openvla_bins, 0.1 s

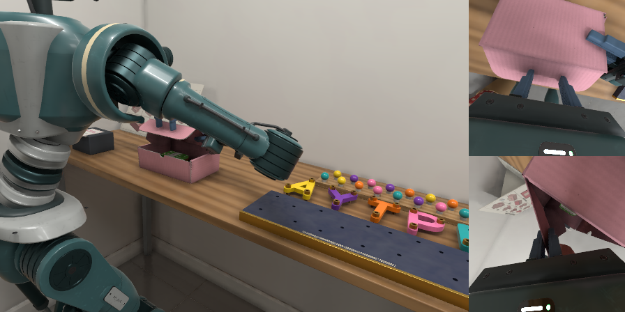R -118 -64 1048, -68 0 74, -38 86 -35, 9. L -221 -100 1002, 0 92 40, 84 22 -50, 50. Base. Camera 408, 7 -95 -31

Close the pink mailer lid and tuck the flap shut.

128 128 128 129 128 127 9 130 130 132 128 128 128 117 128 128 128
